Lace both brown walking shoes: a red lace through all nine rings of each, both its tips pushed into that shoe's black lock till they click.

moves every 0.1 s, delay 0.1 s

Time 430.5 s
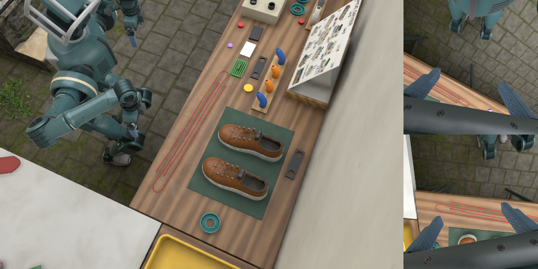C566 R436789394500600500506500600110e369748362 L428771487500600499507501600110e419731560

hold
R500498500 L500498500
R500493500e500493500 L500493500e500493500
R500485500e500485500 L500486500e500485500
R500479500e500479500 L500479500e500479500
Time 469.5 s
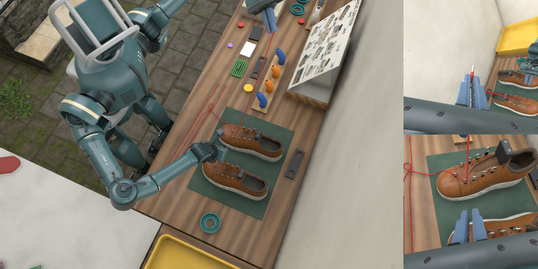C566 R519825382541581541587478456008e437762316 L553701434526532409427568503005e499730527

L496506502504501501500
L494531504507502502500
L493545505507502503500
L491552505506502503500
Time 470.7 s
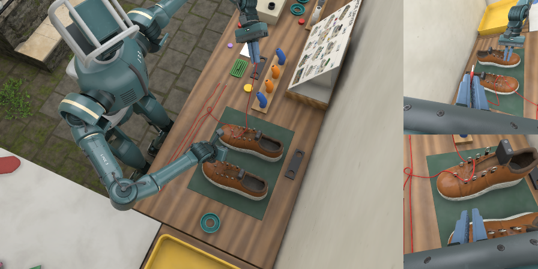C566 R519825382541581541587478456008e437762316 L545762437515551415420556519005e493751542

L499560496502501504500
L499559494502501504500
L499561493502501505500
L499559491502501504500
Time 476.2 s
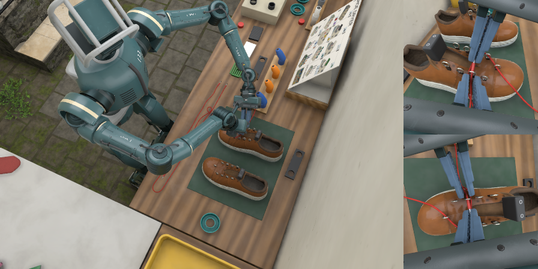C566 R537829403540591511589465471002e463759345 L543830411494556417411534529009e510771517

R494491490501500500500 L500496504
R494491490503499499500 L499491508501499500500
R495492492505498498500 L497485506502499499503
R496494496505498498500 L492482498503499499500
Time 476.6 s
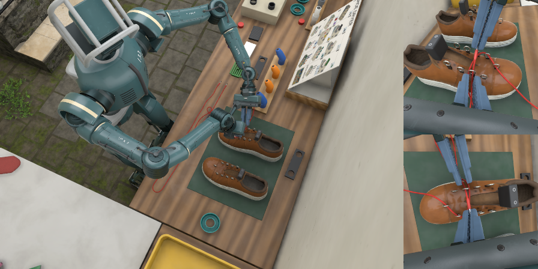C566 R535825398540591513589465471002e459758339 L543828413495556418410534529009e510768519

R497497498 L488483487504499499500
L486487475503499499500
L489491476
L494496487501500500500
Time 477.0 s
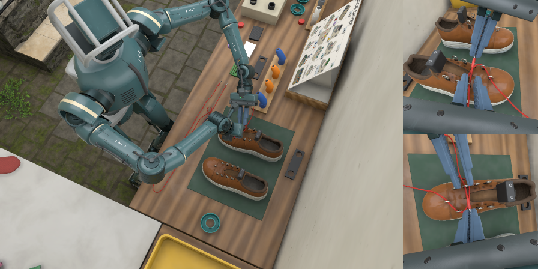C566 R534824397541590517589465471002e458758337 L537821405497560420411534529012e513760514

hold
hold
hold
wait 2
L500502497500500499500
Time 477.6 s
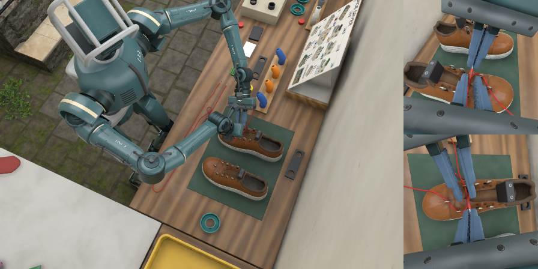C566 R534824397541590517589465471002e458758337 L537820404497560420411534529012e513760514

L499505494
L499506493
L500505494
L500502496
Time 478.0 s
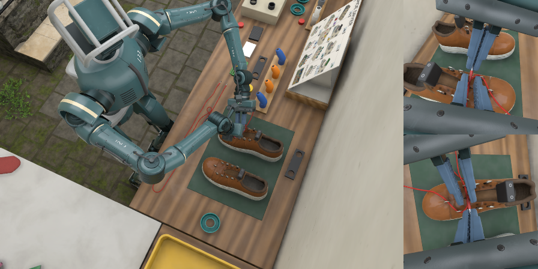C566 R534824397541590517589465471002e458758337 L537823402498560420411535529012e514760511

L500501498
L500500500499501499500
L500500500499501499488
L500500500500500500500
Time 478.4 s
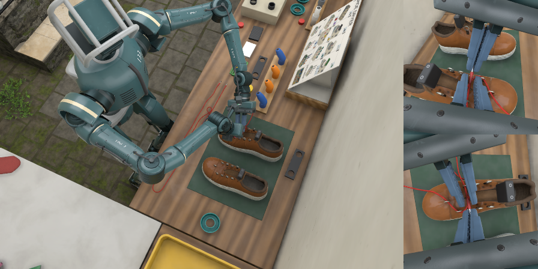C566 R534824398541590517589465471002e458758337 L537823402498560420411536529011e514761511

hold
hold
hold
hold
R500499500501500500510
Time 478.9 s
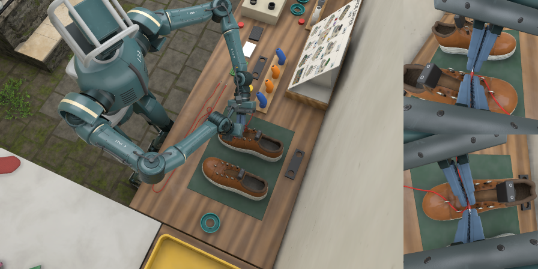C566 R534824398541590517589465471002e458758337 L537823401498560420411536529004e514761511

R500499500501500500507
R500500500500500500500
hold
R499499499
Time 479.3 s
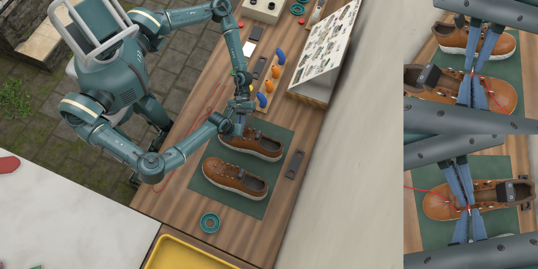C566 R534823398541590518589465471008e458758337 L536823401498560420411535529003e514761511

R496493496
R493488493
R495491493501500497500 L501499500502500499500
R499498494503500494500 L502499500504500498500
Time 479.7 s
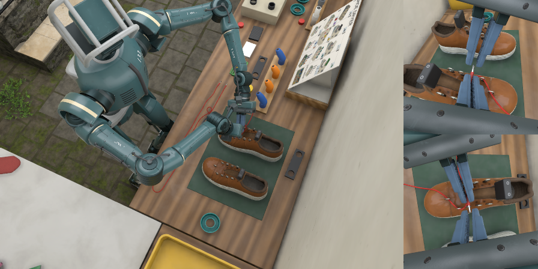C566 R532820396541589518589465471008e456756334 L536823401498560420411535529003e514760510

R501502496505500490500 L503499500508499495500e504470485
R503503496507500485500 L504498501511499493500
R503503497508500482500 L505496501513499492500
R503503498508499481500 L506498501514499492500
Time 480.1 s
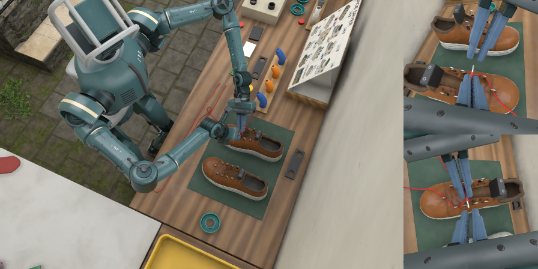C566 R533821394556579525582452468008e450762327 L538822402503570428414538533003e515746502

R503502499509499481500 L506498502515500492500e498466471
R504503499509500481500 L507497502515500492500e497475475
R504504499509500481500 L507497501514500493500e497481477
R504505498508500482500e475551498 L507497501513500494500e497487480
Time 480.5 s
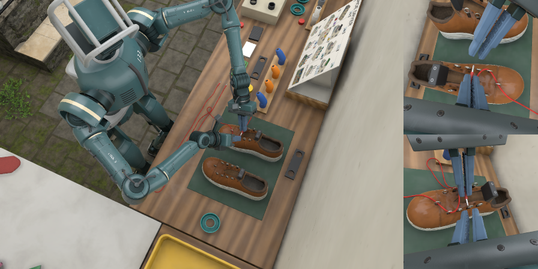C566 R534822394577553536564435460008e441777321 L541821402513584447419540543003e514734491

R504505497506500486500e478546502 L507498501510500495500e499494486
R504506497503500491500e483536505 L507500500507500496500e501501492
R504508497501500495500e489525506 L506506500e503509498
R503512497e493519506 L504511500e505515502
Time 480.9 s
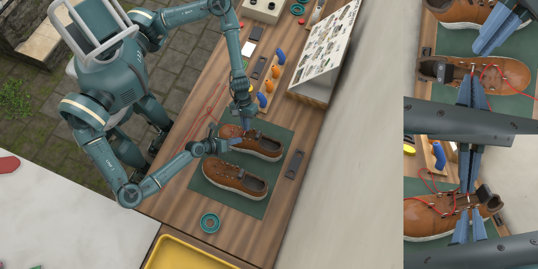C566 R535824393583540538554429456008e433793323 L543821402518588456421540547003e514734487

R501508499 L502509500e503510503
R500503500 L501503500e501503501
Le500500501
hold
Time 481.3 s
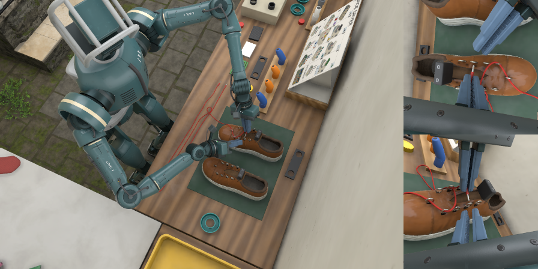C566 R536827392584539538554428456008e432795324 L544824402518588456421540547003e515737488

hold
hold
hold
hold
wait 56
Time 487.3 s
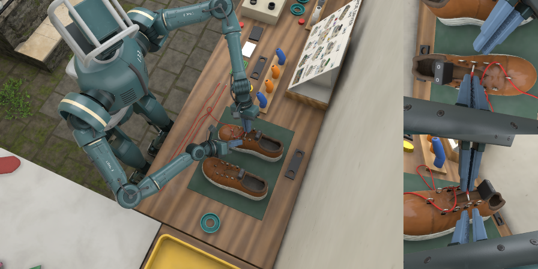C566 R536827392584539538554428456008e432795324 L544824402518588456421540547003e515737488

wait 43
R502501500504498507500e507488497 L500501499501500500500e501503499
R504502501508496513500 L499503497502500499500e501504498
R504502502509495514500 L499504496e502506496
R504503502507495513500 L499503495e502506497
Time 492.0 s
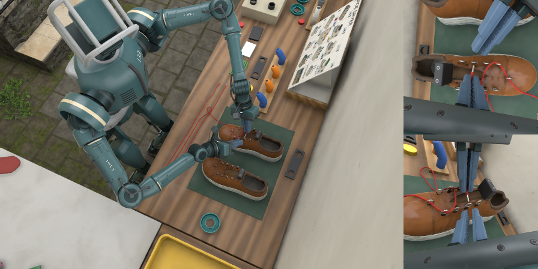C566 R537828393577546545563439453008e438785322 L544824402519589458421539548003e516738487

R503502501505496511500 L499502495e502507497
R502502504505496509500 L499502495e501505498
R502503502504498508500e523454512 L498502495e501505498
R505502497502500506500e513476508 L498501496e502504497
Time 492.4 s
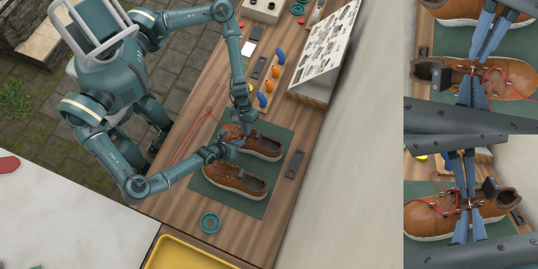C566 R538829394567553553575453453008e448765325 L543825399519589458421539548003e516741486

R503502499502499505500e501503502 L497501496e501504498
R501502502503497505500e496519499 L497501495e501504498
R501502502503497504500 L498501496e501504497
hold
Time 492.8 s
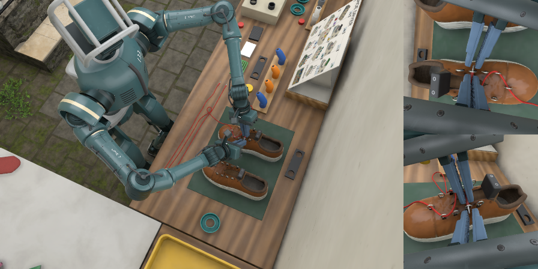C566 R540830393562556556579460453008e447770326 L542826398519589458421539548003e517742485

hold
L500500500
R499500500500500500492
hold
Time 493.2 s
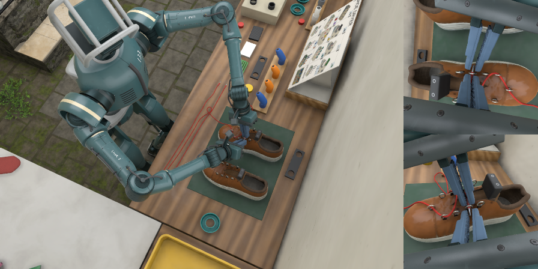C566 R540830393561556557579461453005e447770325 L542826397519589458421539548003e517742485

R500500500
hold
hold
hold
L499500500500500500510
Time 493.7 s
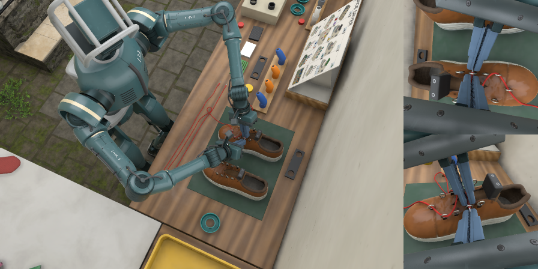C566 R540830393561556557579461453002e447770325 L542826397519589458421539547003e517742485

L499500500500500500506
L500500500
hold
R499500499
R498501495499501501500
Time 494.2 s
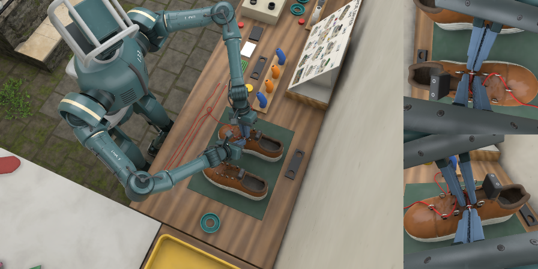C566 R540830393561556557579461453002e447770325 L542826397519589458421539548009e517742485

R496502491497502502500
R494501489494503503500
R492500489492504505500
R492498489491504506500
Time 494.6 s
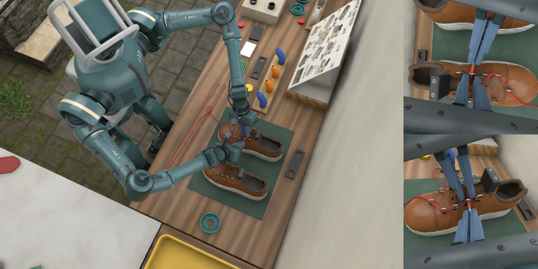C566 R538830389561561551579461452002e449758326 L542826397519589458421539548009e517742485

R492498488491504506500 L500499501
R491497488492504505500 L499494503
R491494488493503504500 L497489504499500501500
R490491489495503503500 L493487500495502503500
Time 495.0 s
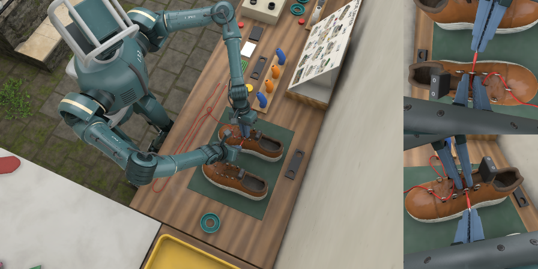C566 R534829384558571540579461453002e454737336 L542824398519589458421539547009e516741487

R489490492497502502500 L491488494492504505503
R492490495 L488491489490505506500
R495494498 L485493483490505506500
R497496499 L483496477491505506500
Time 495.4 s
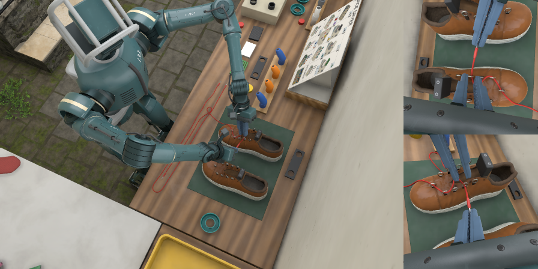C566 R530825381557574535579461453002e452728339 L536819394508583445421539547012e517745492

R498497499 L485498476493504505500
L491500486
L497499495
R500500501
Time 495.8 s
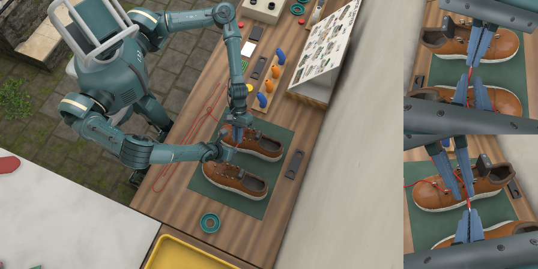C566 R529824381557574536579461453002e452728339 L532819387503580440421539548012e518748490

L500500500
L500501500
L501504498
L501506495500500501500
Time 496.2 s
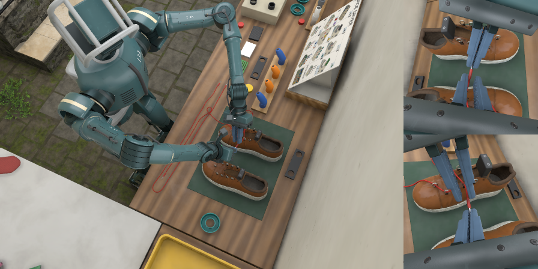C566 R529824381557574536579461453002e452728339 L532819387503580440421539548012e518748489

L501507494
L501506496
L501503498
hold
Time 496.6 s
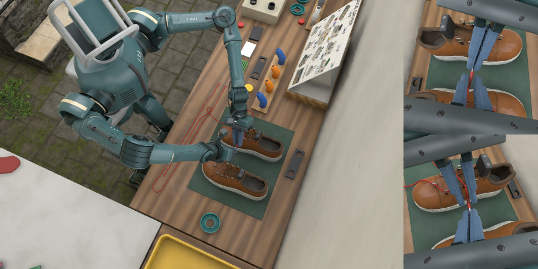C566 R529824381557574536579461453002e452728339 L533821385502580440421538548012e518750487

hold
L499500500500500500488
hold
hold
hold
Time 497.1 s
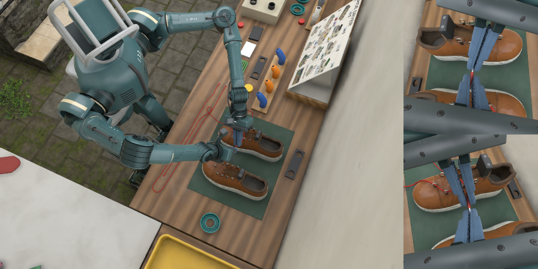C566 R529824381557574536579461453002e452728339 L533821385502580440421538548004e518750487

L500500500
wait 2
R500500500500500500510
R500500500500500500507
hold
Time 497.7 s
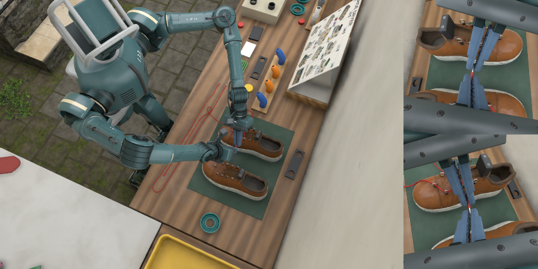C566 R529824381557574536579461453008e452728338 L533821385502580440421538548003e518750487

hold
R499499498
R494495494
R490492491 L501497500
R493494494 L502490502499499500500
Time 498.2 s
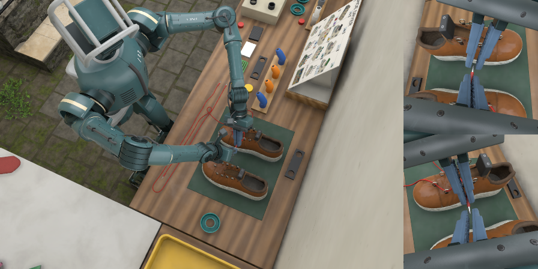C566 R527822379557574536579461453008e449727336 L533821385502580440421538548003e518750487

R498498498 L504480505498498501500
L508466508498496502500
L511455511497495502500
L512449514495495502500
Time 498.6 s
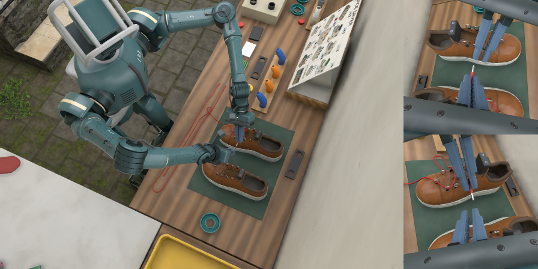C566 R527821378557574536579461453008e448727334 L535810388504578438418538543003e517745494

L514449516495496501500
L515451517494497500500e492487525
L516454520494498498500e491490527
L518456525493499496500e491496529
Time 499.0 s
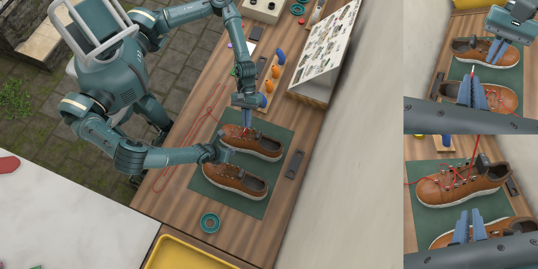C566 R527821378557574536579461453008e448727334 L542786396507572431416542535003e513740505

L519457528491500495500e489500533
L520458531490500495500
L521459533490499495500
L523461534491499495500
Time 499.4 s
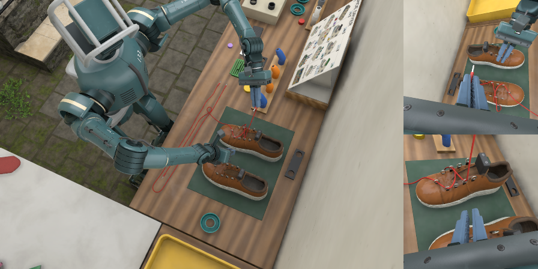C566 R527821378557574536579461453008e448727334 L551768410513561422419553527003e508741519

L524463535492499495500
L525465537492498496500
L524466535492498496500
L517466525493499497500
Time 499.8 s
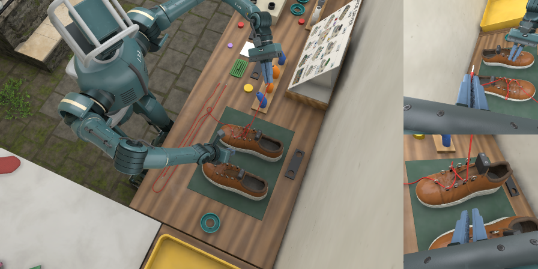C566 R527821378557574536579461453008e448727334 L560754423518551416422560519003e504744528

L510465513495499498500
L504466505497499498500e498490499
L500476501497499498500e498491500
L495502503496499498500
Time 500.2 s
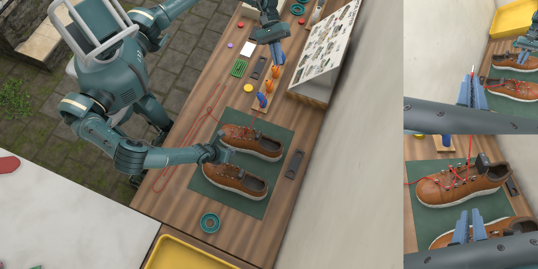C566 R527821378557574536579461453008e448727334 L563739429521544413425564514003e503741528

L491528505496499499500
L489545507499500501500
L487551507502501503500
L487554506505502504500
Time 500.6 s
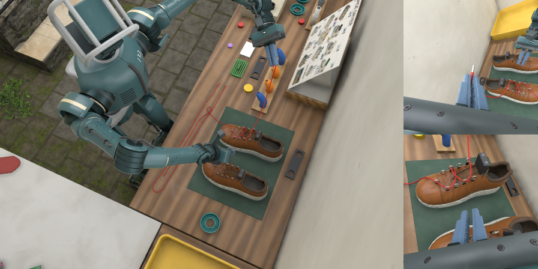C566 R527821378557574536579461453008e448727335 L559755432521542412424564512003e499749535

L489556505506503505500
L493557502505502506500e499509502
L496558499504502506500
L498556496504502505500
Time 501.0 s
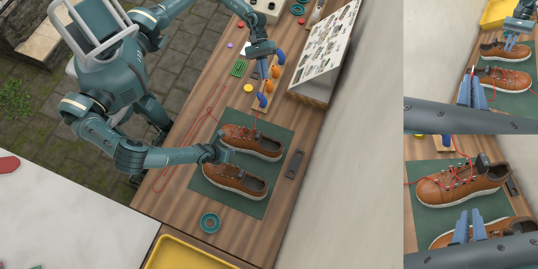C566 R527821378557574536579461453008e448727334 L556776433516549414420557518003e499754536

L499556494503502506500
L499555490503502506500
L500553486503501506500
L504549479503501506500
